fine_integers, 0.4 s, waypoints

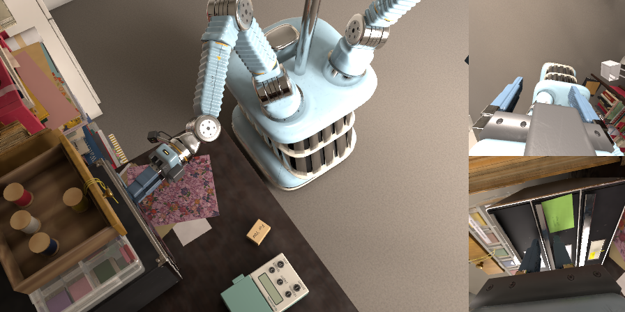R 259 -749 143, 26 -97 -1, 0 0 -100, 28. L 425 202 163, 0 0 -100, 0 -100 0, 94. Camera 671 -723 1026, -37 22 -90, 54 84 -2
25929,-74884,14298,-2732,20876,-20770,2782,42489,20189,16347,-31414,-1,27,9400

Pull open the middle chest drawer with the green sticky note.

26016,-75377,14334,-2767,20810,-20871,0,42480,20210,16353,-31418,0,15,9400
